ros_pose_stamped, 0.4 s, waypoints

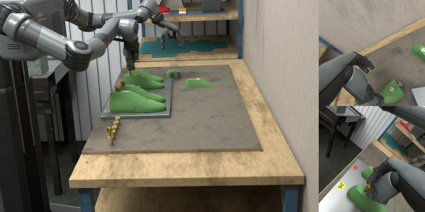R 364 235 130, -1 1 -100, -27 96 2, 7, tips 16 33 123, 25 58 125, 6 55 124, -14 43 57. L 485 503 171, 0 0 -100, -83 -56 0, 71, tips 17 -3 124, 28 -90 125, 6 -91 125, -13 -40 67. Base. Camera 1127 -1660 634, -30 90 -32, 95 30 -4
right_pose: {position: {x: 0.3644, y: 0.2351, z: 0.1297}, orientation: {x: 0.137, y: -0.991, z: -0.008, w: 0.006}}
right_gripper: {position: 0.0069}
right_thumb: {thumb_x: 0.0158, thumb_y: 0.0331, thumb_z: 0.1226}
right_index: {index_x: 0.0245, index_y: 0.0582, index_z: 0.1247}
right_middle: {middle_x: 0.0056, middle_y: 0.0550, middle_z: 0.1240}
right_ring: {ring_x: -0.0135, ring_y: 0.0427, ring_z: 0.0570}
left_pose: {position: {x: 0.4852, y: 0.5032, z: 0.1713}, orientation: {x: -0.883, y: 0.469, z: -0.003, w: 0.000}}
left_gripper: {position: 0.0714}
left_thumb: {thumb_x: 0.0170, thumb_y: -0.0025, thumb_z: 0.1238}
left_index: {index_x: 0.0275, index_y: -0.0903, index_z: 0.1247}
left_middle: {middle_x: 0.0056, middle_y: -0.0905, middle_z: 0.1248}
left_ring: {ring_x: -0.0131, ring_y: -0.0404, ring_z: 0.0667}
base: {forward: 0.0000, left: 0.0000, turn_left: 0.000}

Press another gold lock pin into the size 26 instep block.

right_pose: {position: {x: 0.3647, y: 0.2341, z: 0.1101}, orientation: {x: 0.136, y: -0.991, z: -0.005, w: 0.007}}
right_gripper: {position: 0.0000}
right_thumb: {thumb_x: 0.0229, thumb_y: 0.0745, thumb_z: 0.1000}
right_index: {index_x: 0.0225, index_y: 0.0333, index_z: 0.1127}
right_middle: {middle_x: 0.0056, middle_y: 0.0347, middle_z: 0.1115}
right_ring: {ring_x: -0.0134, ring_y: 0.0420, ring_z: 0.0566}
left_pose: {position: {x: 0.4859, y: 0.5034, z: 0.1707}, orientation: {x: -0.883, y: 0.469, z: -0.002, w: 0.000}}
left_gripper: {position: 0.0710}
left_thumb: {thumb_x: 0.0163, thumb_y: -0.0033, thumb_z: 0.1238}
left_index: {index_x: 0.0276, index_y: -0.0903, index_z: 0.1247}
left_middle: {middle_x: 0.0056, middle_y: -0.0900, middle_z: 0.1247}
left_ring: {ring_x: -0.0132, ring_y: -0.0406, ring_z: 0.0667}
